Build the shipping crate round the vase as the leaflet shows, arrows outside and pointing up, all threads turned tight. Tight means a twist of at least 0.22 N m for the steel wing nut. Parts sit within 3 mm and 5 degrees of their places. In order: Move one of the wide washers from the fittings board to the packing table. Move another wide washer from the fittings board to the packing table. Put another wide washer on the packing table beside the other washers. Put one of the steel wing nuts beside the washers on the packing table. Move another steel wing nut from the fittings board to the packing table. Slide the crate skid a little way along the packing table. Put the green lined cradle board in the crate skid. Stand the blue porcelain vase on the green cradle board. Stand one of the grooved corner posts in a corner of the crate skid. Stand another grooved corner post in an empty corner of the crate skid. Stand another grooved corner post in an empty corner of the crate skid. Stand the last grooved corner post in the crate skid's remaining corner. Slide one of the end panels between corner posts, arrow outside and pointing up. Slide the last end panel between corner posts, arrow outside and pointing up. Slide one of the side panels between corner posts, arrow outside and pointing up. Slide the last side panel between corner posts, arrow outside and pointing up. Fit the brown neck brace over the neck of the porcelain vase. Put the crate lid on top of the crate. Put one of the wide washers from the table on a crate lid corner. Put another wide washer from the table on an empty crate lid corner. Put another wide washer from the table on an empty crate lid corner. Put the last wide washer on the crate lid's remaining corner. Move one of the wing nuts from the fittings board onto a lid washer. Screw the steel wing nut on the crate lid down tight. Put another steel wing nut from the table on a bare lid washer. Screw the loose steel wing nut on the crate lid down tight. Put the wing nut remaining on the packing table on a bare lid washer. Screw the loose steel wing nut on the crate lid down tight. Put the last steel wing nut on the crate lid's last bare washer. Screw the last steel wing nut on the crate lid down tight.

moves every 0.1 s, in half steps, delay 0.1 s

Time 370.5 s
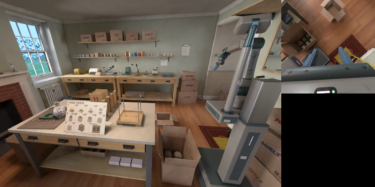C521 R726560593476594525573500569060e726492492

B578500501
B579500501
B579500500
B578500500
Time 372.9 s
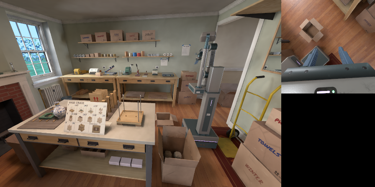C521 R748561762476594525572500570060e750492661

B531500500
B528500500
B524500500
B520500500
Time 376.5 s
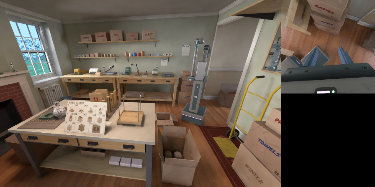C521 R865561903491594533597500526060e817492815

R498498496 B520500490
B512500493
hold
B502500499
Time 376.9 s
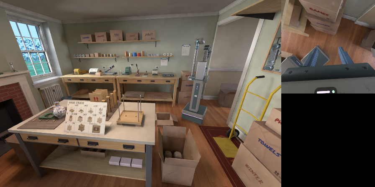C521 R871561908492594533597500524060e821492820

B501500505
B503500511
B504500518
B505500524
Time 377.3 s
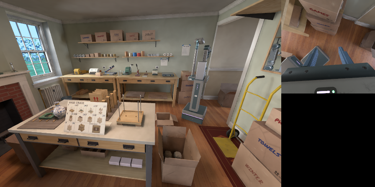C521 R871561909491594533597500525060e821492820

B506500530
R499500502 B508500535
R499500502 B509500540
B510500545
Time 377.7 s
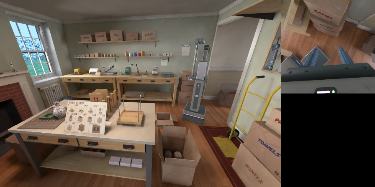C521 R863560916489594533595500533060e822492823

B511500549
B512500554
R499500502 B512500559
B513501564
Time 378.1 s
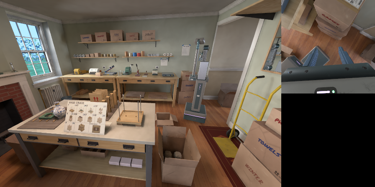C521 R850560926484594531589500545060e821492828

B515501568
B516501571
B516501574
B516501578
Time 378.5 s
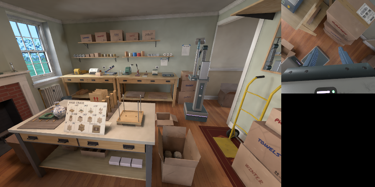C521 R829560936479594527579500561060e820492835

B517501581
B518501584
B519502586
B519502589
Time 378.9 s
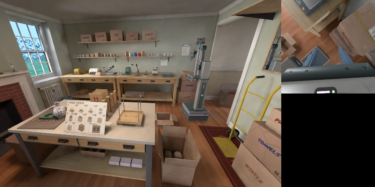C521 R803560943473594522563500577060e816492843

R498500499 B520502590
B520502590
B520502591
B519502591
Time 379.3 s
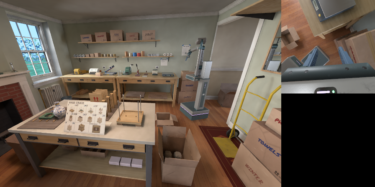C521 R772560944469594514542500591060e810492850

B520502591
B520502591
B520502590
B519502589
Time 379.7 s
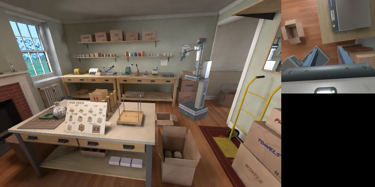C521 R741560936466594506516500599060e803492856

B519502587
B519502586
B519502584
B518502581
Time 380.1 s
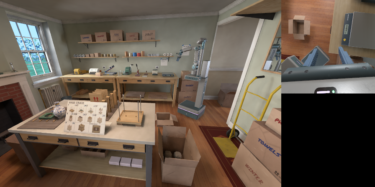C521 R714560921466594497491500600060e794492859

B517502578
B516502575
B516502573
B516502569
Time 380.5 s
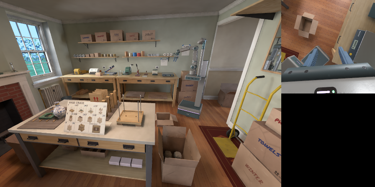C521 R691561899468594488465500594060e784492860

B515502565
B513502560
R502500501 B512502557
B512501553
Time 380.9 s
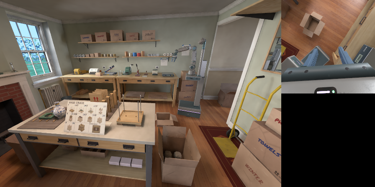C521 R678561880471594482448500585060e777492859

B511501549
R499500502 B510501544
B508501540
B507501535
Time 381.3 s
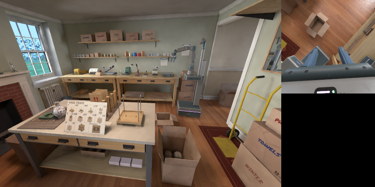C521 R672561866473594479438500578060e773492858

B506501530
B505501525
B504501519
B503501514
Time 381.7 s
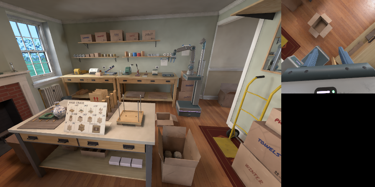C521 R669561856475594476431500572060e770492857

R500500503 B502501508
hold
hold
hold
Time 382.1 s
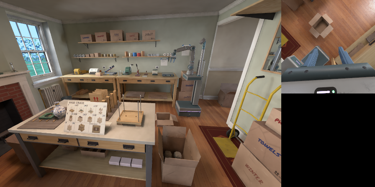C521 R668561853476594476429500570060e769492857

hold
B500500500
B506500497
B520500492
B536499483
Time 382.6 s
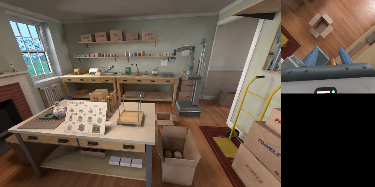C521 R668560853476594476429500570060e768492857

B547498473
R495502504 B549498471
B542498477
B528499483
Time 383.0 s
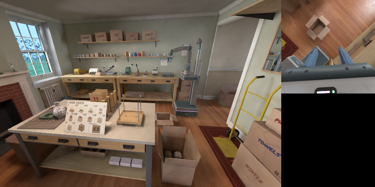C521 R650561861475594477432500573060e751492860

R504498498 B513499491
B508499498
B510499503
B510499503
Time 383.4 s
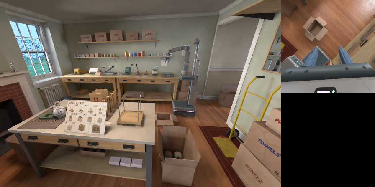C521 R642560866474594477434500575060e742492862

hold
B501499501
B501499501
B503499502
